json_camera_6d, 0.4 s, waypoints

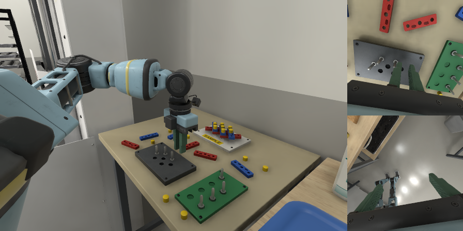R 103 220 -316, 2 93 36, 1 36 -93, 110. L 20 102 619, 1 93 36, 58 28 -76, 17. Base. Camera 388, -2 -93 -36
{"right": {"position": [0.103, 0.220, -0.316], "rotation": [1.000, -0.018, 0.002, 0.008, 0.360, -0.933], "gripper": 0.110}, "left": {"position": [0.020, 0.102, 0.619], "rotation": [0.811, -0.214, 0.544, 0.585, 0.285, -0.759], "gripper": 0.017}, "base": [0.000, 0.000, 0.000]}

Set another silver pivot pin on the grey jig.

{"right": {"position": [0.103, 0.219, -0.316], "rotation": [1.000, -0.019, 0.001, 0.008, 0.361, -0.933], "gripper": 0.110}, "left": {"position": [0.140, 0.129, 0.546], "rotation": [0.810, -0.218, 0.544, 0.586, 0.283, -0.759], "gripper": 0.017}, "base": [0.000, 0.000, 0.000]}
